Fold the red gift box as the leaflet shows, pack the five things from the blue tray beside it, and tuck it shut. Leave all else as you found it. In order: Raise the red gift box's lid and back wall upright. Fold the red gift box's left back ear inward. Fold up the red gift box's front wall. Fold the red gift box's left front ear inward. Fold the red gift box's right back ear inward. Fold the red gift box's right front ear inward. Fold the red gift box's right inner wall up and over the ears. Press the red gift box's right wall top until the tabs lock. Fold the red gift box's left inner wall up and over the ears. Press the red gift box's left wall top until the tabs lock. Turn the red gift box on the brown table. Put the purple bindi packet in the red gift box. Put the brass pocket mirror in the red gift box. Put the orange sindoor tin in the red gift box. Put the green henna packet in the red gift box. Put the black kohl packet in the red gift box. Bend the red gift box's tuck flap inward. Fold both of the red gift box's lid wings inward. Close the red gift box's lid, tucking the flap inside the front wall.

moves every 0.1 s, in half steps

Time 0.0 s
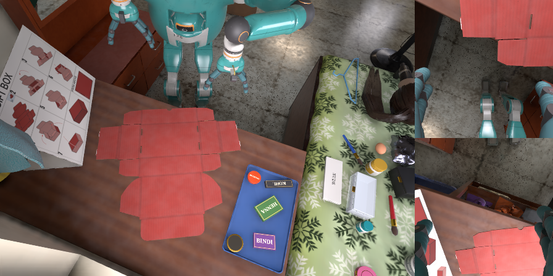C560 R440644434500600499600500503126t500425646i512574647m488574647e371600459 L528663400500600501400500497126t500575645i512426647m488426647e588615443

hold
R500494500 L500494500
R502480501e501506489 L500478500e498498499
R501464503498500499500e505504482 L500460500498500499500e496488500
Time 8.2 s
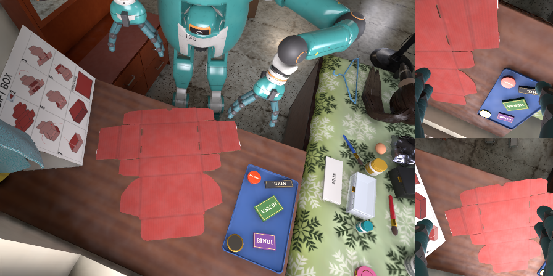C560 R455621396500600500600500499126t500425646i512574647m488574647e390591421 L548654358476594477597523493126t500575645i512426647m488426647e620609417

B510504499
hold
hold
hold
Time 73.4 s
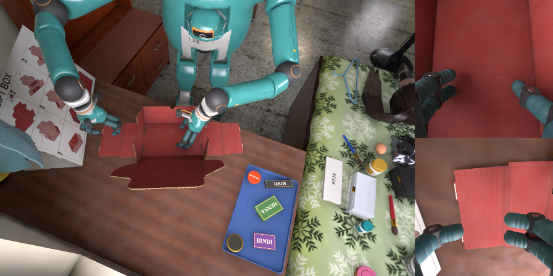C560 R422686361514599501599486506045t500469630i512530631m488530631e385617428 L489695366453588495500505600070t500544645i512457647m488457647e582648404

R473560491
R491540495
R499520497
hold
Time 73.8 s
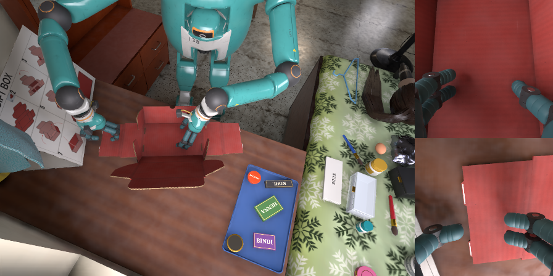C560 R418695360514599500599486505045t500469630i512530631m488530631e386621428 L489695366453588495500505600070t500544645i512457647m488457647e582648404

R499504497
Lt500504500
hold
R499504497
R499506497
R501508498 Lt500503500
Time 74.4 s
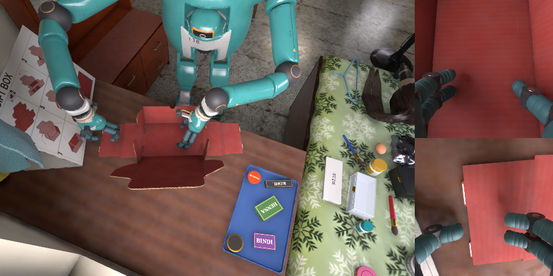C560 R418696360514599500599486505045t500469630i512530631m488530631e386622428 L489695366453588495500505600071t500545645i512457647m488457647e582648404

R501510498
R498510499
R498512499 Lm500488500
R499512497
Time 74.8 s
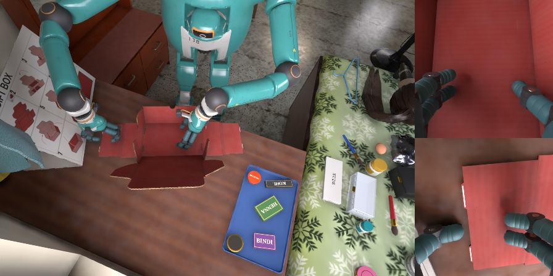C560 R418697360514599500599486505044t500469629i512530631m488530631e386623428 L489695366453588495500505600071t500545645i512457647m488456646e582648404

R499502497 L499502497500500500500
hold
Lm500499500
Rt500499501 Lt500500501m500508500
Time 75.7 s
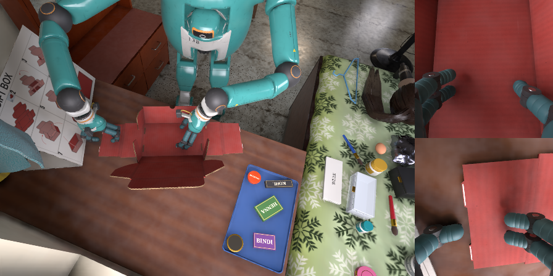C560 R418697360514599500599486505045t500469630i512530631m488530631e386622428 L489695365453588495500505600072t500546646i512457647m488456647e582648404

R513502502502498501500 L504522500504500500500t500500499
R514504503 L504524500t500495500i500504500m500505500
R513504500 L505524503t500489499i500508499m500509500
Rt500501500 Lt500486499i500509499m500510500
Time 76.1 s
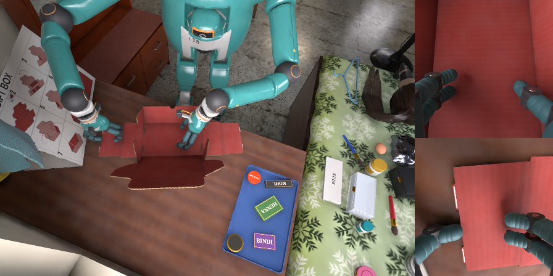C560 R420697360513599501599487506046t500467629i512530631m488530631e387623427 L489695365452588496500505600070t500546645i512461647m488456646e582648404

R505502498 Lt500489499i500504499m500509500
R505496498 Lt500496500i500499500m500506501
R507488499 Lt500501500i500496500m500504501
R510476498500500496500t500503499 Lt500503501i500495501m500503501
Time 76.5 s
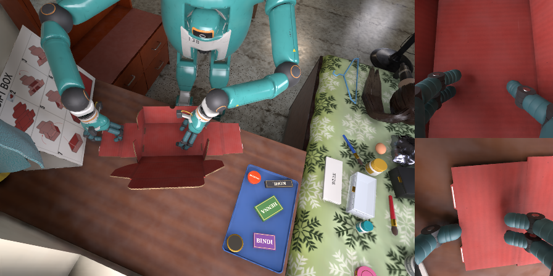C560 R421696360513599501599487506048t500466630i512530631m488530631e386622427 L489695365452588495500505600060t500538645i512463646m488457646e582648404

R516466499500500491500t500504499
R525458499500500487500t500506499 Lt500504501i500497500m500502501
R534456499502500483500t500507498
R545458500503500481500t500509498 Lt500505501i500498500m500501501
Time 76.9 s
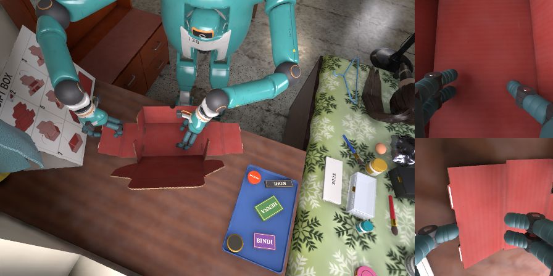C560 R425687360521598501598478505048t500466630i512530631m488530631e385620428 L489695365452588496500505600063t500538645i512459647m488457646e582648404

R545464500501500480500t500505499
R514484498t500499500
R475512496500500500500
R451526495502500505500
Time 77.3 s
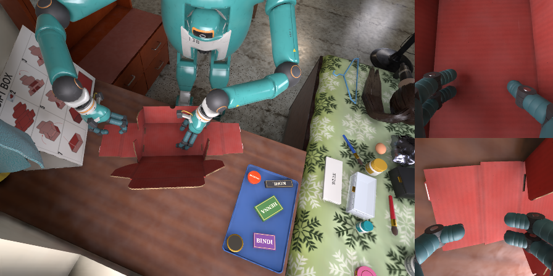C560 R428684360529596502596471505044t500469629i512530631m488530631e385620429 L489695365452588496500505600063t500538645i512458647m488457646e582648404

R444528496501500507500
R455542495499500511500 Lm500500501
R472560497498498517500 Li500499500
R487550498499498515500
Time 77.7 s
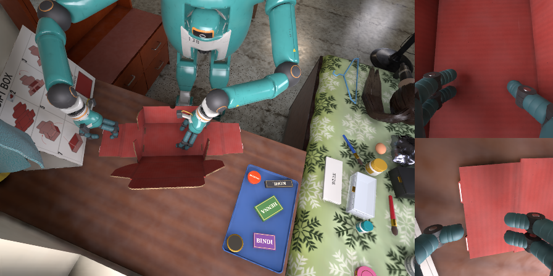C560 R419693360521598502598479506045t500469629i512530631m488530631e385623429 L489695365452588496500505600063t500538645i512458647m488457646e582648404

R496522498
R498504499
hold
hold
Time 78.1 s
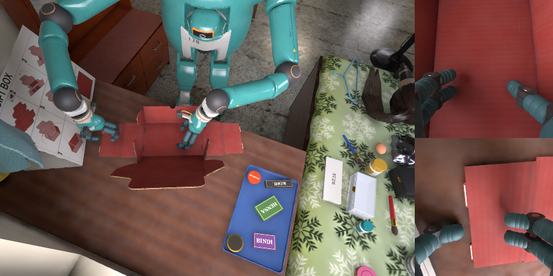C560 R418696360518598501598482506045t500469629i512530631m488530631e386623429 L489695365452588496500505600064t500538645i512458647m488457646e582648404

hold
R501506498500500504500e503494495 L503526504
R504510497500500509500
R510508498
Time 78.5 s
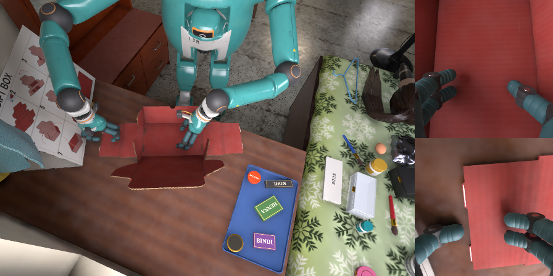C560 R418697360514599501599486506045t500469629i512530631m488530631e386623428 L489695365452588496500505600064t500539645i512458647m488458645e582648404

R514506498
R516504499
R513504500
R509504500t500500501
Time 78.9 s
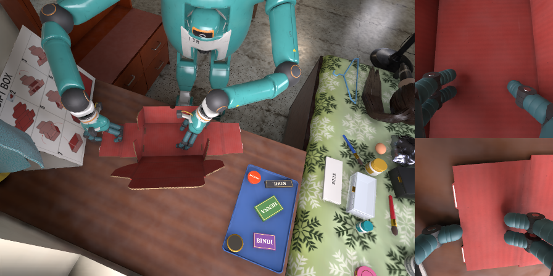C560 R421697360513599501599487506046t500467629i512530631m488530631e387623427 L489695365452588496500505600064t500539645i512458647m488458645e582648404

R507502499
R505494498
R507484499
R512472499501500494500t500504500
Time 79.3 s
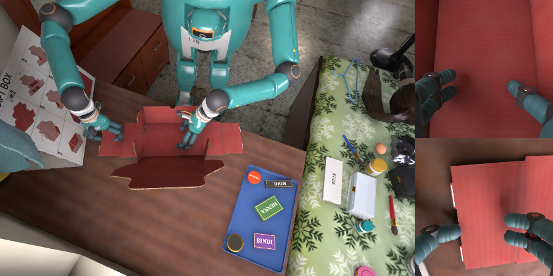C560 R421695360514599501599486506048t500465631i512530631m488530631e387622427 L489695365452588496500505600064t500539645i512458647m488458645e582648404

R518464500501500489500t500504499
R527458500501500485500t500506498
R538458501502500483500t500508497
R547462501501500480500t500510497
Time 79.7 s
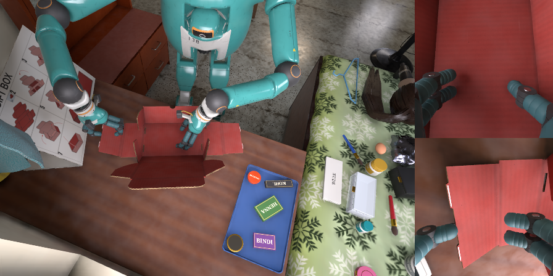C560 R425685360522597501597477505052t500461631i512530631m488530631e385619428 L489695365452588496500505600064t500539645i512458647m488458645e582648404

R549472500502498479500t500512497
R521500499502498487500t500514497
R483528498501498498500t500512499
R460540495501498503500
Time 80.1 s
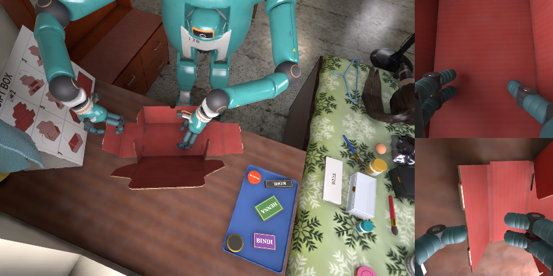C560 R426683360527596501596473505040t500473625i512530631m488530631e385619429 L489695365452588496500505600064t500538645i512458647m488457645e582648404

R455540495500500504500t500503503
R466552496499500511500t500500504
R477562497498500517500t500498503e508514493
R489544499500498513500t500494501
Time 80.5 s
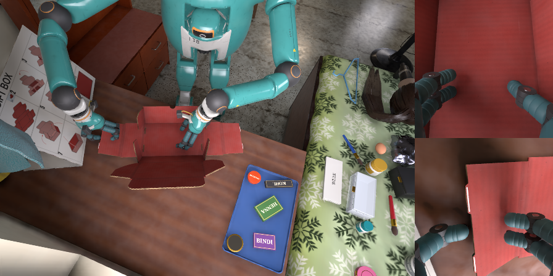C560 R418696360518598501598482506040t500474630i512530631m488530631e385622429 L489695365452588496500505600064t500539645i512458647m488458645e582648404

R496516498
Rt500496500
hold
hold
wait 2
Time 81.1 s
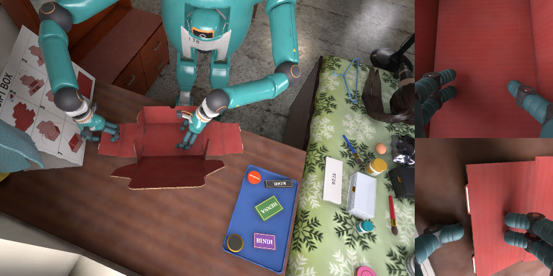C560 R418696360517599501598483506045t500469630i512530631m488530631e386623428 L489695365452588496500505600064t500539645i512458647m488458645e582648404

R498504499
hold
Ri500500499
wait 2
R507504499
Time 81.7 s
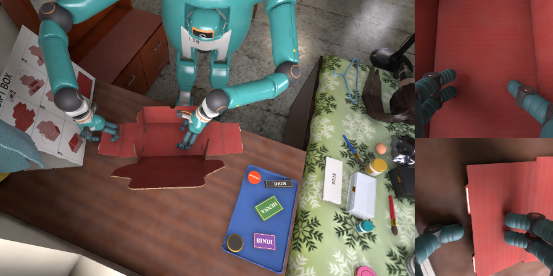C560 R418696360517599501598483506045t500469630i512530630m488530631e386623429 L489695365452588496500505600064t500539645i512458647m488458645e582648404

R516506499501502503500i500500501
R523506498
R527500500499500497500
R527490500500498491500
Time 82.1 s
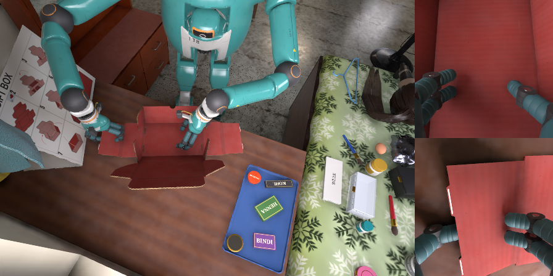C560 R423697360517599501598483505045t500469630i512530631m488530631e386623428 L489695365452588496500505600064t500539645i512458647m488458645e582648404

R525476499502500487500
R530458499502500483500
R531444500500500482500
R534436499502500483500
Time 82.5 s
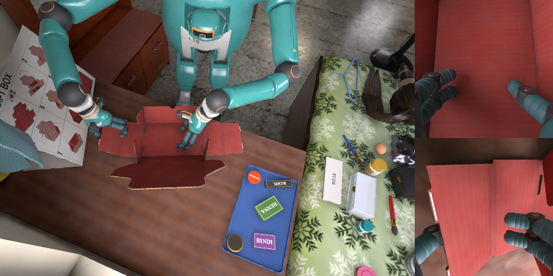C560 R429688361528596501596472506045t500468630i512530631m488530631e385621428 L489695365452588496500505600064t500539645i512458647m488458645e582648404

R537436498503500486500
R538450499502500492500
R536466500
R536472500501500498500t500501499e505486489
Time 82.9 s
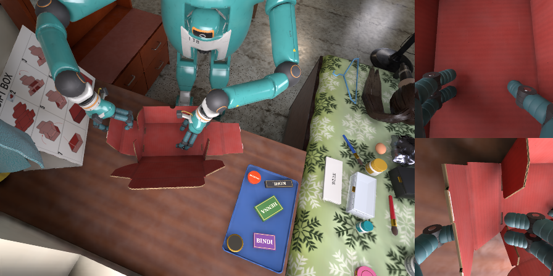C560 R437677361534594502594466505046t500468630i512530631m488530631e386619427 L489695365452588496500505600064t500539645i512458647m488458645e582648404

R538474499
R540478500
R542484501
R543486499
